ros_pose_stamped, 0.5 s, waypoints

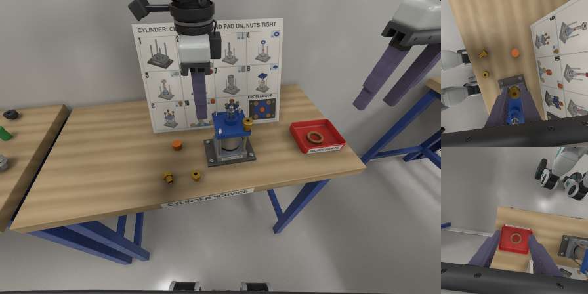R 463 -322 198, 0 0 -100, -19 98 0, 62. L 489 48 152, -1 0 -100, 100 8 -1, 24. Base. Head 0 50. Camera 147 1 424, 64 1 -77, 1 -100 0
right_pose: {position: {x: 0.4629, y: -0.3224, z: 0.1985}, orientation: {x: -0.096, y: 0.995, z: -0.001, w: 0.000}}
right_gripper: {position: 0.0622}
left_pose: {position: {x: 0.4891, y: 0.0480, z: 0.1522}, orientation: {x: -0.678, y: -0.735, z: 0.003, w: 0.005}}
left_gripper: {position: 0.0235}
base: {forward: 0.0000, left: 0.0000, turn_left: 0.000}
head: {pan: 0.009, tilt: 0.878}

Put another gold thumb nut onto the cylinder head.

right_pose: {position: {x: 0.4630, y: -0.3223, z: 0.1985}, orientation: {x: -0.096, y: 0.995, z: -0.001, w: 0.000}}
left_pose: {position: {x: 0.5111, y: 0.0174, z: 0.1465}, orientation: {x: -0.593, y: -0.805, z: 0.000, w: 0.005}}
left_gripper: {position: 0.0004}
base: {forward: -0.0001, left: 0.0000, turn_left: 0.000}
